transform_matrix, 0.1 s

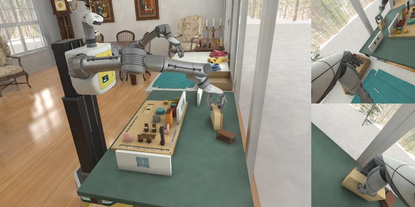R 803 -118 84, 0 0 -100, 99 13 0, 27, tips 15 29 134, 26 71 136, 7 72 136, -11 43 71. L 473 541 236, 0 0 -100, -87 50 0, 104, tips 9 10 133, 25 -112 135, 7 -113 135, -11 -113 131. Base. Camera 786 -1186 596, -26 87 -41, 97 25 -8
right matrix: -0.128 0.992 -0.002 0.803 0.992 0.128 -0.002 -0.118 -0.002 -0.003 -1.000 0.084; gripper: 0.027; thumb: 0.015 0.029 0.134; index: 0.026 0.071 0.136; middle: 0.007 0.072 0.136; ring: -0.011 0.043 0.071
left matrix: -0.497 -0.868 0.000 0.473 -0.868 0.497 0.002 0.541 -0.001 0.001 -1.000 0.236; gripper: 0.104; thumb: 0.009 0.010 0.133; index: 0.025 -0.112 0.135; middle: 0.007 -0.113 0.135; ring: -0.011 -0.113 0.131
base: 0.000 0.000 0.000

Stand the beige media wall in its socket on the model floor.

right gripper: 0.010; thumb: 0.018 0.058 0.124; index: 0.024 0.057 0.132; middle: 0.006 0.058 0.130; ring: -0.011 0.043 0.068
